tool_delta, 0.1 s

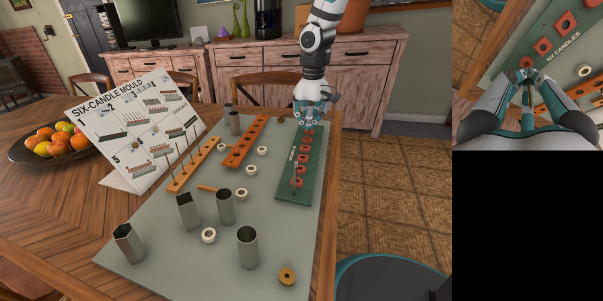R 222 361 641, 0 100 0, -81 0 58, 2, tips 0 -9 148, 9 -3 151, 5 8 148, -5 7 151, -10 -3 148. Base. Camera 455, -7 56 83, 99 12 0

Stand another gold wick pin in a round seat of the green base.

R500500500500500500505t500499499i502500497m501502499r496504498l498500499 B500500500
